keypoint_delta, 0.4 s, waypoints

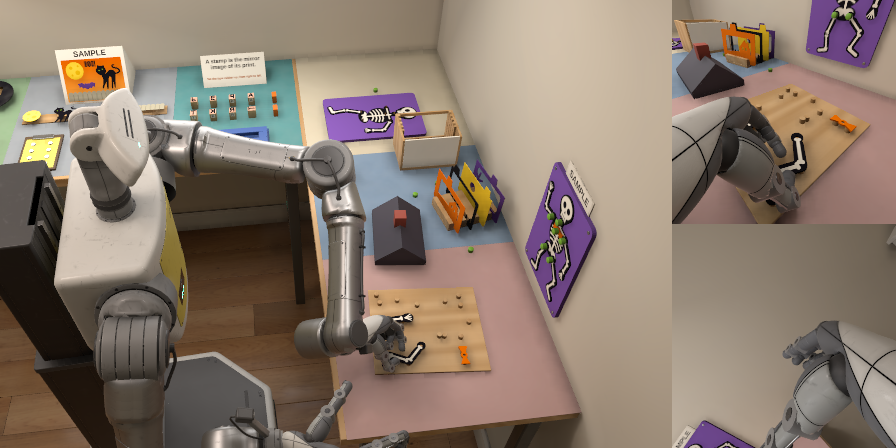R 56 939 438, 73 -3 68, 68 0 -73, 104, tips 9 -10 133, 25 112 135, 7 113 135, -11 113 131. L 135 1208 691, 56 80 -23, -40 2 -92, 8, tips 17 -34 123, 18 -69 124, 7 -47 80, -11 -44 71. Base. Camera 1233, 0 75 66, 100 0 0

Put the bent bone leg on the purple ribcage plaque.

R500500500500500500500500500 L500506500503500507497500493t502490500i501508500m500500500r500500500 B500500500
